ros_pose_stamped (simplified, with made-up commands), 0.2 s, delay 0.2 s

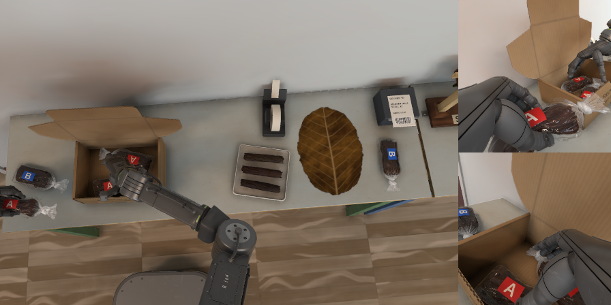R 513 80 95, -16 42 -89, 93 36 0, 81, tips 13 -10 103, 18 88 105, 3 88 106, -10 88 102, -23 87 86. L 430 310 155, 2 -55 -83, -95 26 -19, 30, tips 13 -12 105, 18 -57 106, 3 -53 106, -11 -49 103, -24 -49 92. Base. Camera 267 -281 1231, 26 1 -96, -2 -100 -1
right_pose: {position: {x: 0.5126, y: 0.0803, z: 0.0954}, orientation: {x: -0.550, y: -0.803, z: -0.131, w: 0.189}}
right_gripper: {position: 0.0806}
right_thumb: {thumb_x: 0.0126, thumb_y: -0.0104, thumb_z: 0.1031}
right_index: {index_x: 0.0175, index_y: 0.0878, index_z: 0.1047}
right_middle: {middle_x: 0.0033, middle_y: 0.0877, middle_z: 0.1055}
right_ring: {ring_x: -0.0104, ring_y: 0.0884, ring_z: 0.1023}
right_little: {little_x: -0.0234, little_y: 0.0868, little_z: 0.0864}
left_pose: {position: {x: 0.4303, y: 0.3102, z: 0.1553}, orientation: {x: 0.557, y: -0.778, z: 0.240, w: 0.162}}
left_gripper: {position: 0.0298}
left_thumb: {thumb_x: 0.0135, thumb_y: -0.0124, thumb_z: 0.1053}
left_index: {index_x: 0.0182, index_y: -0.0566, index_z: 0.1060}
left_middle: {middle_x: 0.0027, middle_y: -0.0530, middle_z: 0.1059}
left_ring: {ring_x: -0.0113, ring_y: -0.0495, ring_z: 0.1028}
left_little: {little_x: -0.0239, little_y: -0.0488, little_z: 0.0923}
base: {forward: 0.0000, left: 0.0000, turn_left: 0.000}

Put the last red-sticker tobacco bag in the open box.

right_pose: {position: {x: 0.5225, y: 0.0614, z: 0.1632}, orientation: {x: -0.429, y: -0.888, z: -0.133, w: 0.095}}
right_thumb: {thumb_x: 0.0128, thumb_y: -0.0092, thumb_z: 0.1037}
right_index: {index_x: 0.0175, index_y: 0.0874, index_z: 0.1049}
right_middle: {middle_x: 0.0034, middle_y: 0.0873, middle_z: 0.1055}
right_ring: {ring_x: -0.0105, ring_y: 0.0890, ring_z: 0.1017}
right_little: {little_x: -0.0235, little_y: 0.0865, little_z: 0.0867}
left_pose: {position: {x: 0.4535, y: 0.2472, z: 0.1576}, orientation: {x: 0.577, y: -0.757, z: 0.279, w: 0.130}}
left_gripper: {position: 0.0148}
left_thumb: {thumb_x: 0.0124, thumb_y: -0.0220, thumb_z: 0.1043}
left_index: {index_x: 0.0178, index_y: -0.0518, index_z: 0.1050}
left_middle: {middle_x: 0.0034, middle_y: -0.0509, middle_z: 0.1050}
left_ring: {ring_x: -0.0109, ring_y: -0.0467, ring_z: 0.1018}
left_little: {little_x: -0.0234, little_y: -0.0479, little_z: 0.0921}
